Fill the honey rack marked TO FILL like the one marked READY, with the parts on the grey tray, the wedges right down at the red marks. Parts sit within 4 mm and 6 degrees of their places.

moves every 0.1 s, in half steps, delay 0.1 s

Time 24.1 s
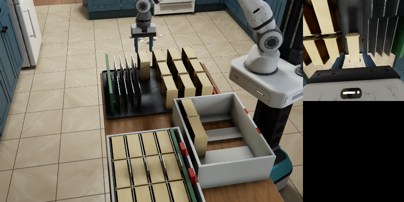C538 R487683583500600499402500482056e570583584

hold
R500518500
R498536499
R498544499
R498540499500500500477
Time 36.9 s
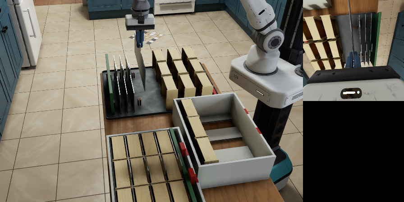C538 R485655542497600500402497483002e574581569

R563492412
R563500412499500497500
R563502412
R563502412
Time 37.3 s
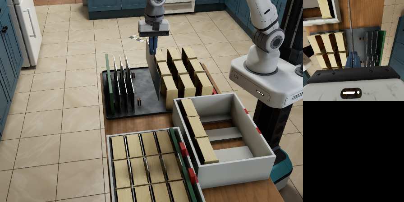C538 R499654523498600500402498483002e583577563

R564502410
R563502412
R563504412499500497500
R563502412
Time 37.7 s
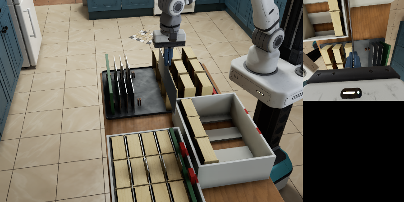C538 R514654503498600500402498483002e589576557

R563502412
R563504412
R563504412
R562502409
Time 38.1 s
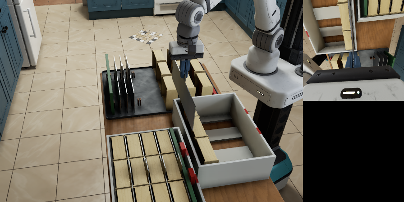C538 R528655484499600500402499483002e593577550

R562500409499500497500
R561502415
R551502428
R541502445
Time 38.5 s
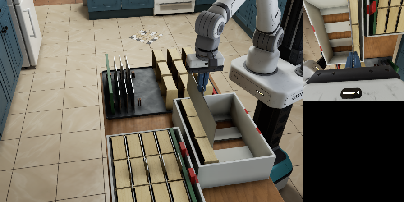C538 R541656465500600500402500483002e595580540

R525500466
R511500485
R502498497
R500498500
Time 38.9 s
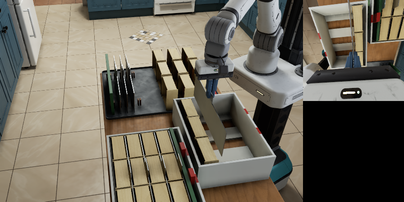C538 R546656459500600500402500483002e597582536

hold
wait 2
R499510502
R499524502
R498542499
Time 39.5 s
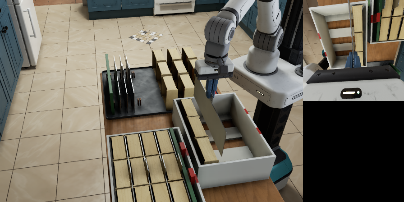C538 R546657459500600500402500483002e597582536

R500554500
R500572500
R500584500
R500584500
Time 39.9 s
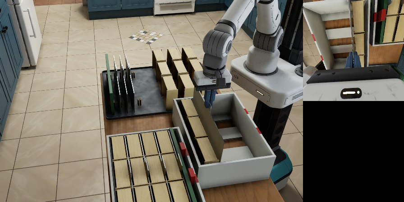C538 R546669459500600500402500483002e595584534

R497572501498500499500
R491544499
R482518499
R481504496
